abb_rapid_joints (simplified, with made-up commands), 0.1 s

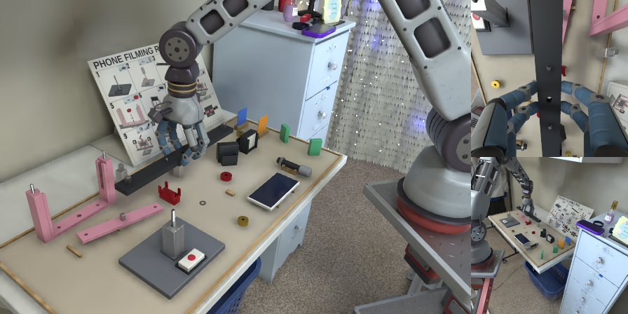R joints 24 34 97 0 49 28, 807 -239 959, 0 0 -100, 62 -78 0, 30, tips 19 -23 145, 18 23 145, -18 23 145, -18 -23 145. Torso joints 420. Base. Camera 940 519 1429, -28 -80 -52, -96 28 7
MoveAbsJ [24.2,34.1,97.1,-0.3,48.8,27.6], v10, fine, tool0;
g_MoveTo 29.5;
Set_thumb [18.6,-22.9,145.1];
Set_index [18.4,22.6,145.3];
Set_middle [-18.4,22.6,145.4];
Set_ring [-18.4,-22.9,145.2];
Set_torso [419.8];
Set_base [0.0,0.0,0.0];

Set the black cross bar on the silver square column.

MoveAbsJ [18.0,32.7,98.0,-0.1,49.3,33.4], v400, fine, tool0;
g_MoveTo 14.6;
Set_thumb [18.5,0.5,134.7];
Set_index [18.4,-11.2,128.8];
Set_middle [-18.4,-12.1,128.9];
Set_ring [-18.4,11.6,128.7];
Set_base [-0.1,0.1,0.0];
